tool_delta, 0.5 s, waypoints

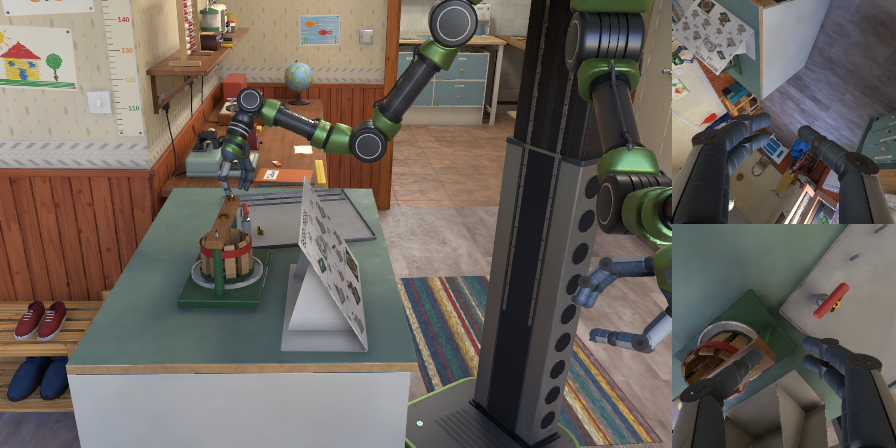R -269 585 1613, -1 100 1, 52 0 86, 45, tips 0 -34 146, 12 28 147, -12 28 147. L 329 398 652, -67 64 37, 13 59 -80, 30, tips 0 24 145, 12 -23 147, -12 -23 147. Base. Camera 790, 1 39 92, 100 -2 0

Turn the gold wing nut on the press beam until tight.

R511525482499499494455t500529490i500480495m500480495 L501499499500500500501t500500500i500500500m500500500 B500500499
